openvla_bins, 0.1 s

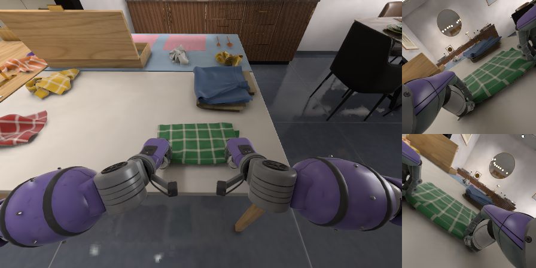R 90 81 487, -5 45 89, -6 -89 44, 0, tips 16 43 122, 22 55 125, 4 54 125, -12 51 121. L -107 82 488, 5 44 90, -5 90 -44, 0, tips 17 -44 122, 22 -58 125, 4 -56 124, -12 -53 122. Base. Head 0 50. Camera 1248, 0 -64 -77

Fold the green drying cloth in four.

128 129 128 128 128 128 0 128 125 129 128 130 128 128 128 128 128 128 128 128 129 127 128 128 128 0 128 130 129 128 127 128 128 128 128 128 128 128 128 128 128 128 128
